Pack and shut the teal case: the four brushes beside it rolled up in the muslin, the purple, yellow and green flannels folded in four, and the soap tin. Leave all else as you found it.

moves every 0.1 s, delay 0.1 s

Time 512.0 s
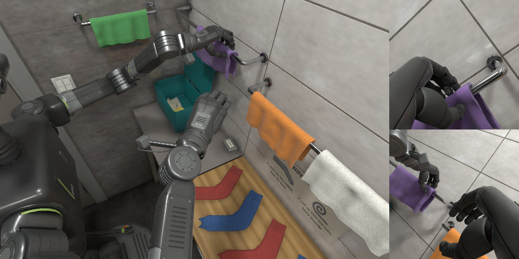C547 R510600360531562572525421557043t515518625i521575626m504575626r487577621l472578609e481602235 L528595432566568530438573472021t515470624i521435625m504433625r487436622l472437610e426629438

L501500494
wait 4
L498499500500500500500
hold
hold
hold
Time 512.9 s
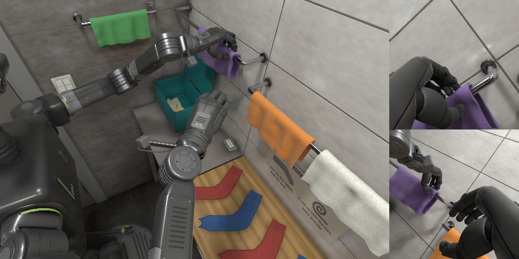C547 R510600360531562572525421557043t515518625i521575626m504575626r487577621l472578609e482602235 L529594430567568530438573472021t515469624i521435625m504433625r487436622l472437610e427628438

R499498501
L499500501t500499500i500502500r500502499l500499500
R499497502500501500500 Lt500502500i500499500m500499500r500498499l500495500
R499497502 L498500501t500505501i500497500r500495499l500493500
R499497503499501500500 Lt500508501i500494500m500495501r501492500l501491500
R499497503499501500500 Lt500504500i500497500m500499500r501496500l500496500
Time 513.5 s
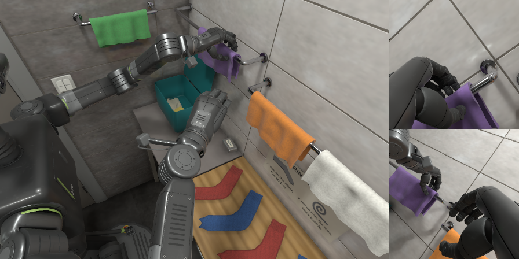C547 R510600361532562572525422557043t515518625i521575626m504575626r487577621l472578609e482602236 L529595429566568530438573472028t515474624i521431626m504431625r487431622l472430610e427628438

R499496504 L497498502t500507500i500494500m500494500r500493500l500493500
R499495505499501500500 L496497502t500501500i500499500m500499500r500499500l500498500
R500492509498502501500 L494494501499500500500t500505500i500496500m500495500r500496500l500495499
R501490512498504501500 L491492501t500502500i500499500m500498500r500499500l500498499
R502488516497505501500 L488490501t500504500i500497500m500497500r500497500l500497500
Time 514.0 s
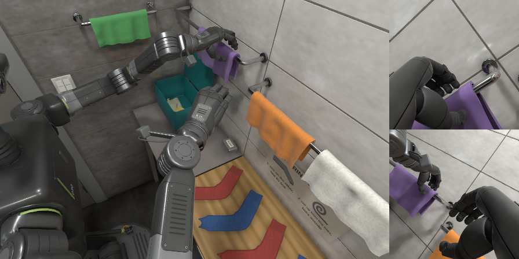C547 R511597364533564569528423558043t515518625i521575626m504575626r487577621l472578609e483598240 L528593430566569530438573471039t514480624i521426626m504426625r488426622l472423609e426628438

R504486519496506502500 L487489502500500501500l500498500
R504484524496506502500 L486490507499500502500
R505484528496506503500 L485492513499501502500
R506484533495507503500 L484494521499501502500
R507485536494507503500 L483495526499501502500
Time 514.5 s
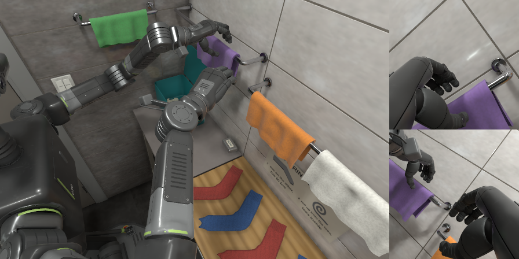C547 R515590377537571560538429560043t515518625i521575626m504575626r487577621l472578609e485586255 L522590435565571529435571471043t514482624i521424626m504424625r488424622l472422609e423626442

R507484538494508503500e496473547 L482496529499501502500
R508484538495508503500e493475549 L483497529499502503500
R508485538495508503500 L484496528499502503500
R508487538495507503500 L484495527499501502500
R508491538495507504500 L485496526499501502500
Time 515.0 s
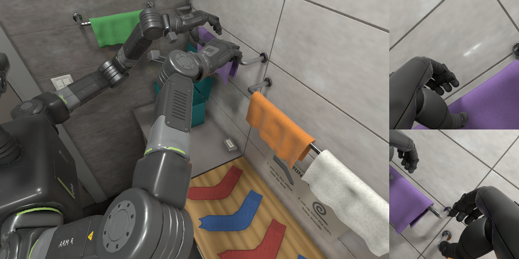C547 R519584396539579548550438561043t515518625i521575626m504575626r487577621l472578609e482575280 L514588449562574526432567472043t514482624i521424626m504424625r488424622l472421609e415625448

R508495538496507504500 L486498525499501503500
R508499539496507504500 L487498525499502503500e486494509
R509502539496507503500 L488498525499502502500
R508502538497507503500 L488498524499501502500
R508502537497506503500 L488498522499501502500
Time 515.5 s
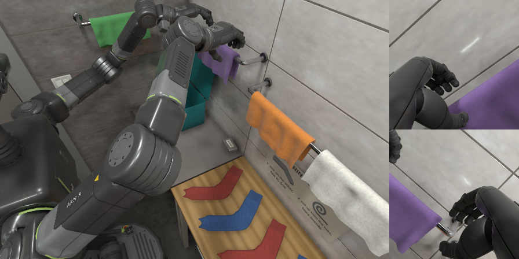C547 R524584416538585537562447559043t515518625i521575626m504575626r487577621l472578609e476576308 L507588463559577523428564472043t514482624i521424626m504424625r488424622l472421609e408624452

R507503532497505502500e483520556 L491499519499501502500
R506506525498504502500 L494501515499501502500
R506508517499503501500 L498503510
R504509509 L501504505
R502507504 L502504502
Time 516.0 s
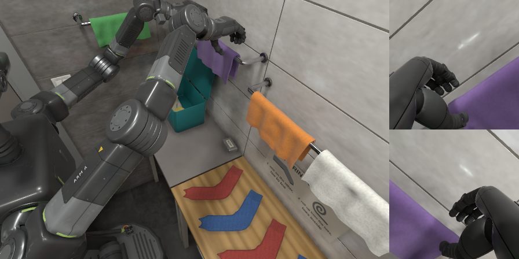C547 R527588429537588531567452557043t515518625i521575626m504575626r487577621l472578609e469584328 L505590471558579521426561472043t514482624i521424626m504424625r488424622l472421609e406623453

R501505502 L502502500
R500503500
R499500499
R499499498 L499499499
hold
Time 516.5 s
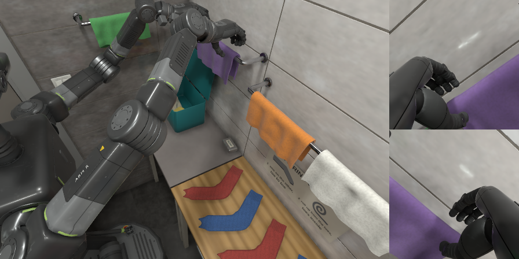C547 R528589430537588531567452557043t515518625i521575626m504575626r487577621l472578609e469585330 L506591472558579521426561472043t514482624i521424626m504424625r488424622l472421609e406624453

hold
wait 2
R499499495 L499498497
L499498496
hold
R499499497
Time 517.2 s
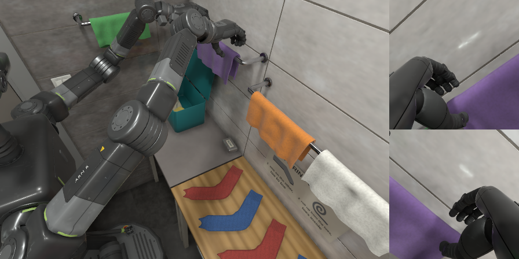C547 R528590429537587531567452557043t515518625i521575626m504575626r487577621l472578609e469585328 L506591471558579521426561472043t514482624i521424626m504424625r488424622l472421609e406624453

hold
hold
R500499499 L500500499
R502499500r500499500
R504500502 L501501498
R505501502t500501500l500499500 L502501498t501500500
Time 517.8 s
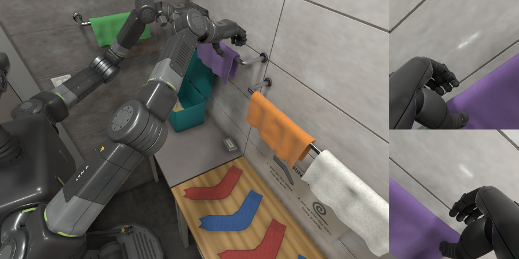C547 R528589430537587531567452557043t515518625i521575626m504575626r488576621l472578609e468586331 L506591471558579521426561472043t514482624i521424626m504424625r488424622l472421609e406624453

R504502502 L503501498501500500500
R504502501i500499500m500499500r500499500 L503501499t500499500i500501500m500501500r500501500l500501500
R501502500501500500500l500499500 L502502498t500499500
R499502498t500502500r500498500l500498500 L502502499
R498503497i500499500m500499500r500499500 L502502499t500499500
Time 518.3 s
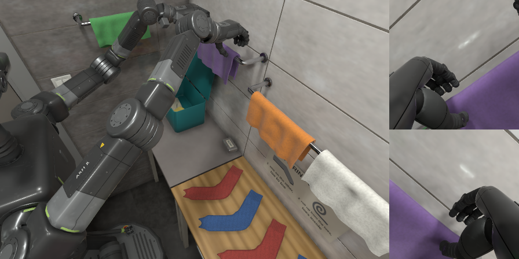C547 R531591432537587532567451557041t515519625i521575626m504575626r488575621l472577609e467588334 L507593472558579521426561473042t515482624i521425626m504425625r488425622l472422609e407625453

R499503497r500498500l500498500 L502502499i500501500r500501500l500501500
R499503498i500498500m500498500r500499500 L501502499t500499500m500501500
R498504498i500499500m500499500r500498500l500498500 L501501499t500498500i500502500m500502500r500502500l500502500
R498503498t500506499i500497499m500498499r500494500l500494500 L501501499t500495499i500503499r500501500
R499503497t500503500i500497500m500497500r500498500l500498500 L501501498t500498500i500503500m500502500r500502500l500503500
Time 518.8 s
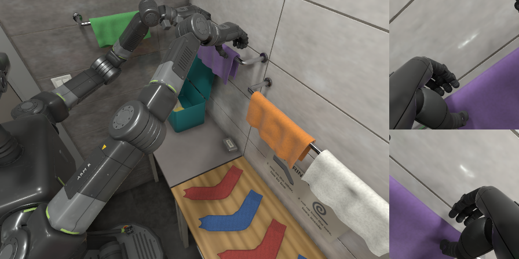C547 R530593432537587532567451556037t515520625i521573626m504573626r488572621l472574609e468588332 L509594472558579521426561473038t515480624i521427626m504427625r488426622l472424609e407626452

R498502497t500503500i500498500m500498500r500495500l501495500 Lt500498500r500506500l500506500
R498501496t500505499i500497500m500498500 Lt500495500i500503500m500502500r500506500l500506500
R497500496t500501500i500499500r500499500l500499500 Lt500501500i500501500m500501500r500503500l501502500
Rt500504499i500498499m500498499r500497500l500497500 Lt500496499i500503499m500502499r500504500l501504500
Rt499500500i500499500m500498500r500502500l500502500 Lt499500500i500501500m500502500r500498500l500499500
